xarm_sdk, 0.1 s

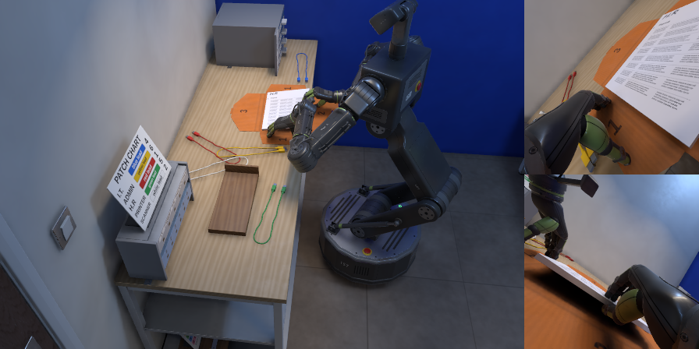R 402 34 44, 65 42 -63, 52 35 78, 9, tips 14 28 125, 21 52 124, 5 54 123, -11 50 118, -27 53 109. L 375 252 14, 3 0 -100, -98 -18 -3, 96, tips 15 11 123, 21 -106 124, 4 -107 125, -13 -107 122, -28 -104 102. Base. Camera -576 1599 1351, 45 -56 -69, -80 -60 -4
right.set_servo_cartesian([402.2, 33.8, 43.6, 128.9, 0.7, 123.3])
right.set_gripper_position(82)
right.move_thumb(14.0, 28.3, 124.8)
right.move_index(20.6, 51.5, 123.5)
right.move_middle(4.6, 53.5, 123.2)
right.move_ring(-11.0, 49.8, 117.8)
right.move_little(-27.1, 53.0, 108.9)
left.set_servo_cartesian([374.7, 252.2, 14.1, -178.3, -0.3, -79.8])
left.set_gripper_position(850)
left.move_thumb(15.1, 10.7, 123.5)
left.move_index(21.1, -105.9, 124.2)
left.move_middle(4.0, -106.5, 125.1)
left.move_ring(-12.6, -106.9, 121.5)
left.move_little(-28.1, -104.4, 102.2)
base.move(0.0, 0.0, 0.0)

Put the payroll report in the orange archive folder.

right.set_servo_cartesian([402.6, 33.8, 41.4, 130.3, 0.6, 123.1])
right.set_gripper_position(0)
right.move_thumb(17.7, 60.9, 112.4)
right.move_index(20.1, 40.3, 118.4)
right.move_middle(4.6, 47.8, 120.8)
right.move_ring(-11.1, 48.1, 117.3)
right.move_little(-27.2, 53.0, 108.9)
left.set_servo_cartesian([373.1, 252.2, 9.2, -178.7, -0.3, -79.8])
left.set_gripper_position(768)
left.move_thumb(16.2, 6.3, 124.6)
left.move_index(21.1, -105.6, 124.2)
left.move_middle(4.8, -101.0, 127.0)
base.move(-0.1, 0.1, 0.0)
